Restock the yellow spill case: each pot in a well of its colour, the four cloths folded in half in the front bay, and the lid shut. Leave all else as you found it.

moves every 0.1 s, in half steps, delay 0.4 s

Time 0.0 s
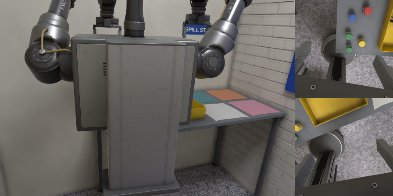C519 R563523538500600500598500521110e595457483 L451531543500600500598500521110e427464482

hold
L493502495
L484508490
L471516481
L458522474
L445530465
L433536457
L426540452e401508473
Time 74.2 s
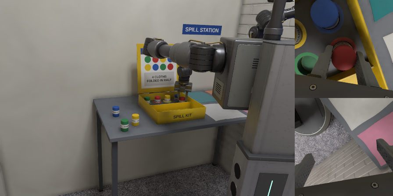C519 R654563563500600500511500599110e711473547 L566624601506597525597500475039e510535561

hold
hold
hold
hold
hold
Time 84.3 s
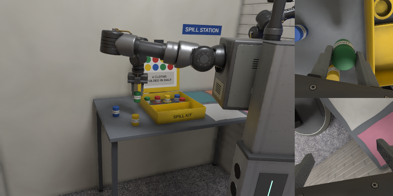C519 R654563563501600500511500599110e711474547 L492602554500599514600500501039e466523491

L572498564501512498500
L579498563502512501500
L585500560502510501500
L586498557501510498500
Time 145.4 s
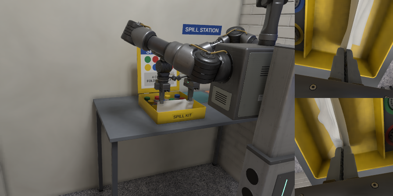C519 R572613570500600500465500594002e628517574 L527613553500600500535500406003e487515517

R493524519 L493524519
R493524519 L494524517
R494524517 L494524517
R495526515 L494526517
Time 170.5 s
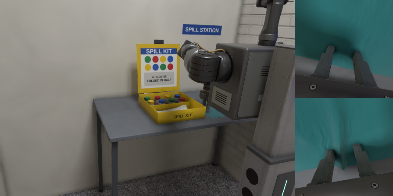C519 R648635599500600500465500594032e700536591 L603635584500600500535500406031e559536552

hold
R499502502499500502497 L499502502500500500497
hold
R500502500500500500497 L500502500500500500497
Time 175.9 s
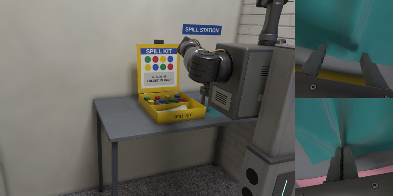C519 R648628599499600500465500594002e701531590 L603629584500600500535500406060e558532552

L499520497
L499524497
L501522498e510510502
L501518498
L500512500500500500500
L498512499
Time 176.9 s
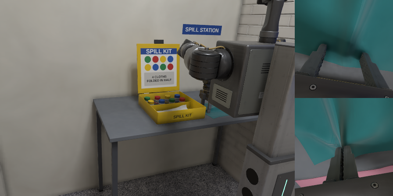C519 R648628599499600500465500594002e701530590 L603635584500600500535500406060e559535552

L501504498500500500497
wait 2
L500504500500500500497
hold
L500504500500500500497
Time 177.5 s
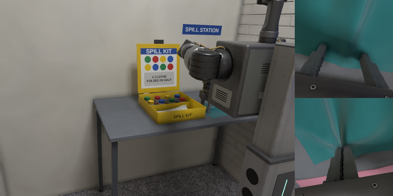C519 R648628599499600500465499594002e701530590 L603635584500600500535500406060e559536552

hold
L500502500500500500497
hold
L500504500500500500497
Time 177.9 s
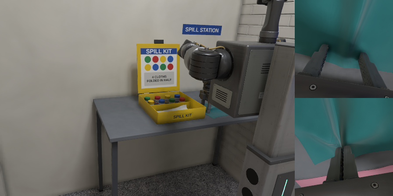C519 R648628599499600500465499594002e701530590 L603635584500600500535500406055e559536552

hold
L500502500500500500497
hold
L500504500500500500497
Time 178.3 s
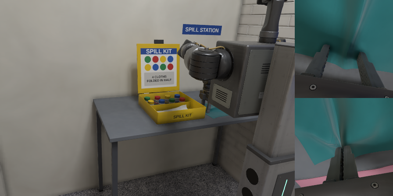C519 R648628599499600500465500594002e701530590 L603635584500600500535500406050e559536552

hold
L501502498500500500497
hold
L500504500500500500497
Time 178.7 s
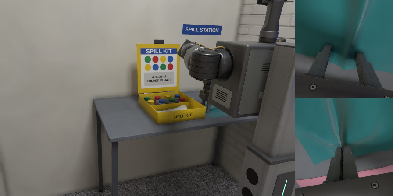C519 R648628599499600500465499594002e701530590 L603635584500600500535500406045e560536552

hold
L500502500500500500497
hold
L500504500500502500497
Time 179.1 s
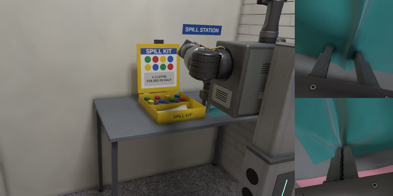C519 R648628599499600500465500594002e701530590 L603635584499600500535500406039e560536552

hold
L501502498500500500497
hold
L500504500498500499497
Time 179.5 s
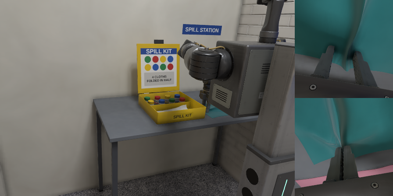C519 R648628599499600500465499594002e701530590 L603635584499600500535500406034e560536552

hold
L500502500501500498497
hold
L501504498500500500497
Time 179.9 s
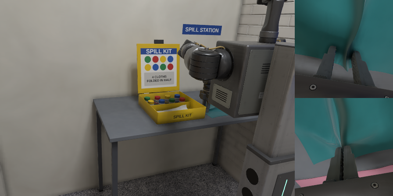C519 R648628599499600500465500594002e701530590 L603635584499600500535500406029e560536552

hold
L501502498500500500497
hold
L501504498498500499497
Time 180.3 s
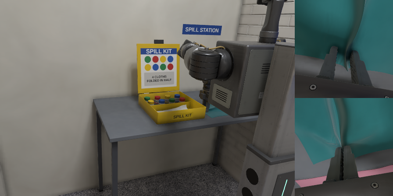C519 R648628599499600500465500594002e701530590 L603635584500600500535500406024e559536552

hold
L498502499500500500497
hold
L500504500500500500497
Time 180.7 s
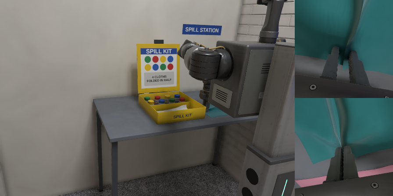C519 R648628599499600500465499594002e701530590 L603635584500600500535500406019e559536552

hold
L498502499500502500497
hold
L499504502500500500497
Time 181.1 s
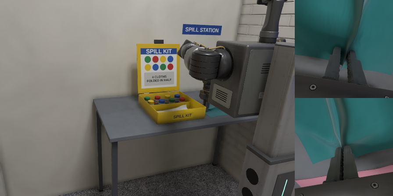C519 R648628599499600500465499594002e701530590 L603635584500600500535500406013e559536552

hold
hold
hold
hold
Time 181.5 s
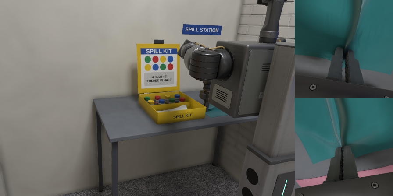C519 R648628599499600500465499594002e701530590 L603635584500600500534500406007e559536552

R500490500 L497490501
R500476500 L497476501
R500462500 L500456500
R500450500 L501442498
R500444500 L501436498
R501444498 L500436500
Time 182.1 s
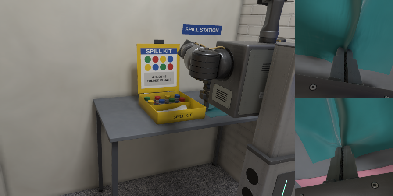C519 R648627599499600500465499594002e701530590 L603635584500600500535500406003e559536552

R500444500499500497500 L500434500
R500444500e500454487 L500434500
R500444500e497444484 L500436500
R501444498e504450484 L501436498
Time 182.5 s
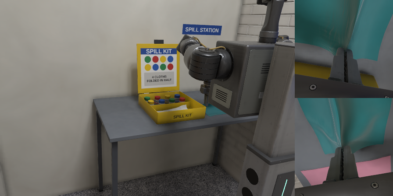C519 R648618599499600500465499594002e703524589 L603624584500600500535500406003e557528552

R500442500e503454486 L500432500
R502446501e504454484 L500436500
R500444500e500448481 L500436500e504446484
R500444500e500452481 L498436499e507436479
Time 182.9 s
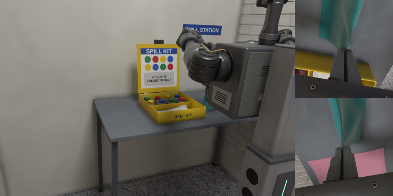C519 R648607599500600500465500594002e703515587 L603611584500600500535500406003e556520550

R496444499e500460483 L496436499e506440479
R491448497e494468487 L491438495
R474456490e480472491 L472448490
R452464485e458464491 L452460485
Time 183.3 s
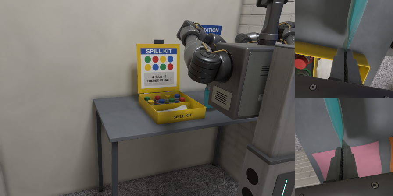C519 R648595600500600500465500594002e703505583 L603597584500600500535500406003e556510548

R433478480e441464493 L435476481
R423490477e431474496 L423490477
R422498474e431490503 L420498473
R424500475e433496503 L422498474
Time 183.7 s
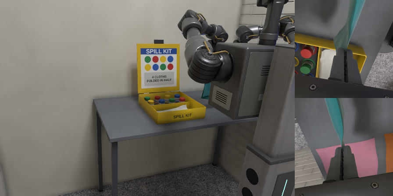C519 R646584599500600500465500594002e702497580 L600584583500600500535500406003e554499543

R424500475e432498501 L426498475
R422500474 L424500475
R420498475 L422498474
R422498476 L420498473
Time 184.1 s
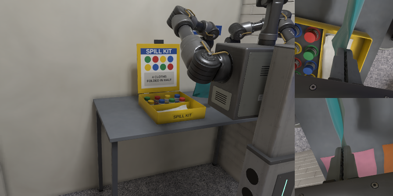C519 R631581594501600500465500594002e688492580 L585581578500600500535500406003e539496540

R424498475 L422498474e444480461
R424498475 L424498475e448474456
R424498475 L425498473e448482456
R422500474 L425498473
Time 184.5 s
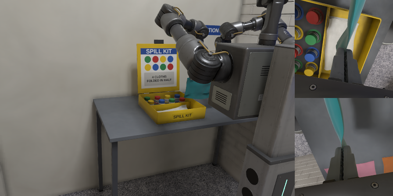C519 R615581589501600500465500594002e673492580 L569581573500600500535500406003e524495535

R422500474 L422498474
R422498476 L422498476
R423498477e429502468 L424498475
R426500475e432504465 L426500475
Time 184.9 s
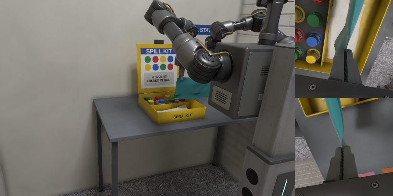C519 R599580585501600500465500594002e657492578 L553580568500600500535500406003e512491526

R435510479 L434512476
R447526481 L447524481
R467540490 L467540490
R488550498 L488550498
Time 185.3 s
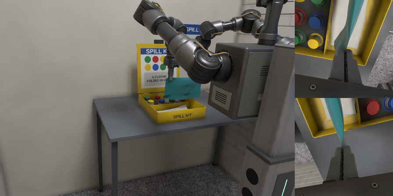C519 R582580580501600500465501594002e642494572 L537580563500600500535500406003e500492517

R499546502 L497546501
R502536501 L502534501
R501518498 L503518499
L501506498
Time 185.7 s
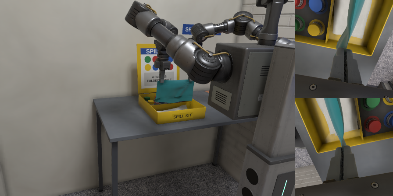C519 R570585576501600500465500594002e630498568 L525585559500600500535500406003e492496512

hold
hold
hold
hold
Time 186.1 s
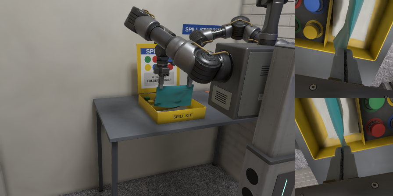C519 R570593576500600500465500594002e629503570 L525592560500600500535500406003e491500514

R500500500
hold
hold
hold
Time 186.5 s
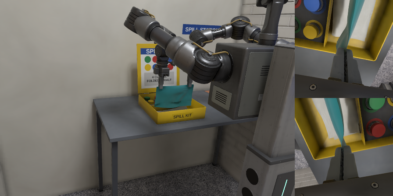C519 R570592576500600500465500594002e629503570 L525592560500600500535500406003e491500514

hold
hold
hold
hold
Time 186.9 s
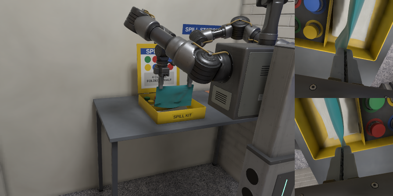C519 R570592576500600500465500594002e629503570 L525592560500600500535500406003e491500514

R497506509 L497506509
R493514521 L493514519
R490520528 L490520526
R491522531 L490524528
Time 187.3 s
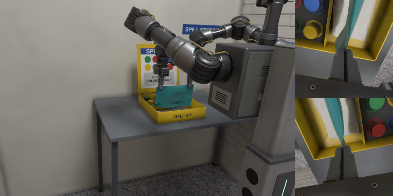C519 R570592576500600500465500594002e629503570 L525592560500600500535500406003e491500514

R491524524 L492524523
R495526515 L496526511
R500526500 L500524500
R505526491 L503526491
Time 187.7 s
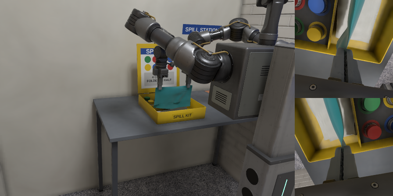C519 R569595580500600500465500594002e628506570 L524595564500600500535500406003e492502516

R509524482 L509524482
R511524476 L511524476
R510524474 L511524474
R510524474 L510524474
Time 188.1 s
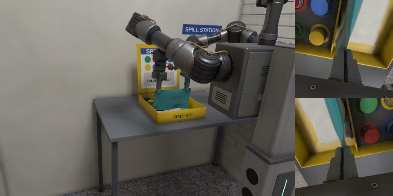C519 R568601582500600500465500594002e626510570 L523601566500600500535500406003e492506519

R510524474 L510524474
R511524474 L510524474
R511524474 L511524474
R511524474 L511524474
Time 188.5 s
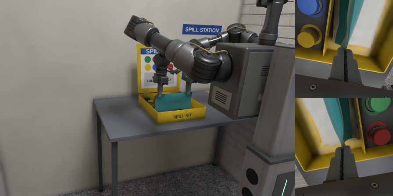C519 R570606578500600500465500594002e627513572 L525606561500600500535500406003e490509518

R511526474 L511524476
R508526477 L509526476
R507526479 L508526477e496512501
R507524479 L507526481e501510504
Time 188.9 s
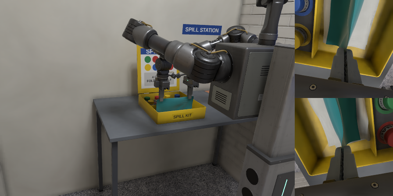C519 R572611572500600500465500594002e628516574 L527611555500600500535500406003e488513518

R509524482 L507524481
R509526482 L509526482
R507526481 L507526481
R506526483 L506526483
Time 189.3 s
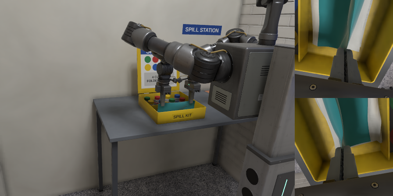C519 R574617568500600500465500594002e628519575 L528617551500600500535500406003e487516518

R506526483 L506526483
R506526483 L506526483
R508526484 L507524486
R507522488 L507522488
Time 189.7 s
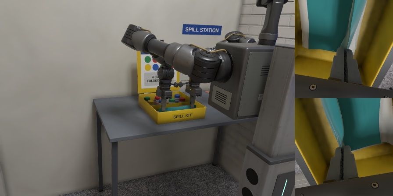C519 R575622564500600500465500594002e628523576 L530622547500600500535500406003e487519519

R505514491 L503514491
hold
hold
hold
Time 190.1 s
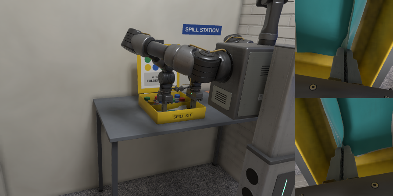C519 R576628560500600500465500594002e627527576 L531627544500600500535500406003e487524520

R501494498 L503494499
R502490494 L504490495
R503488491 L505488491
R503488491 L503488491
R504490489 L503490491
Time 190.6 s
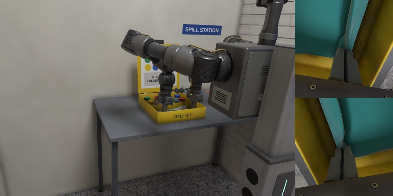C519 R577629560500600500465500594002e627529576 L531629543500600500535500406003e487525520

R502492488 L504494489
R505496487 L507496488
R505498487500498500500e499490497 L507498488
hold
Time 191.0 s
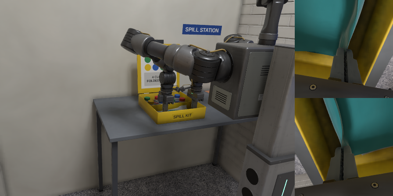C519 R577626558500600500465500594002e627527576 L532626541500600500535500406003e486524519

R501500496
hold
L500500500
hold
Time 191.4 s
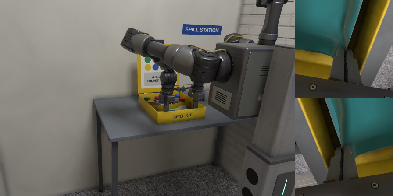C519 R578626555500600500465500594002e627526576 L533626539500600500535500406003e486523519

R500500500500500500511 L501500498500500500510
hold
hold
hold
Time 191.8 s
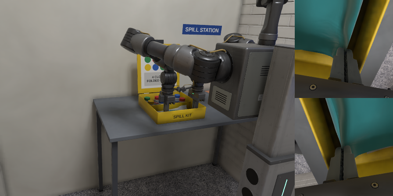C519 R578626555500600500465500594002e627525575 L533626539500600500535500406003e486523519

R500498500 L500498500
R500490500 L500490500
R500482500 L498482499
R502478501 L498478499
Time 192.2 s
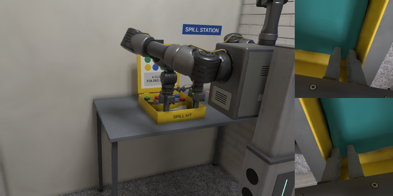C519 R578626555500600500465500594013e627525575 L533626538500600500535500406013e486523519

R502478501 L500476500
R499474504 L499474504e502474494
R497470508 L497470508
R497464509 L497464509
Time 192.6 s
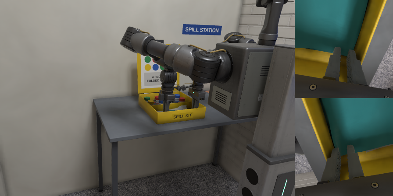C519 R578623555500600500465500594013e627524575 L533623538500600500535500406013e486522518

R496460511 L496460511
R496464511 L496464511
R497474509 L497474508
R498486506 L499486504
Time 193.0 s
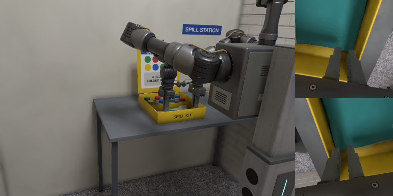C519 R578618556500600500465500594013e628520575 L532618539500600500535500406013e486517517

hold
hold
L500500500
R503498499499500502540
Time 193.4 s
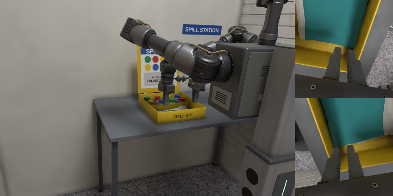C519 R577611558500600500465500594013e630515575 L532611541500600500535500406013e486512515

R511492506499500502540
R521486514500500500540
R533478520500500500540
R547472528500500500530
R565474538501500498500e560470522
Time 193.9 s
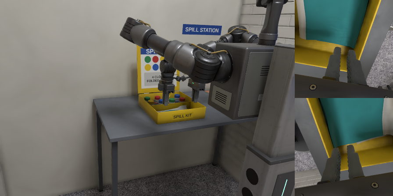C519 R577611558500600500465500594013e630515575 L532611541500600500535500406013e486512515

R582486544502500494500
R592500546503502492500
R594510545503502492500
R594514545503500491500
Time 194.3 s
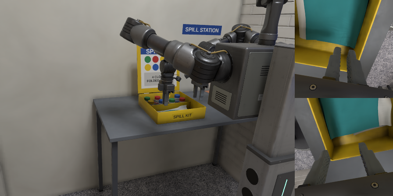C519 R582607562499600500465500594052e638512578 L532611541500600500535500406013e486512515

R596516545503500491500e564496517
R596514545503500491500
R594512545503500492500
R594514545503500491500
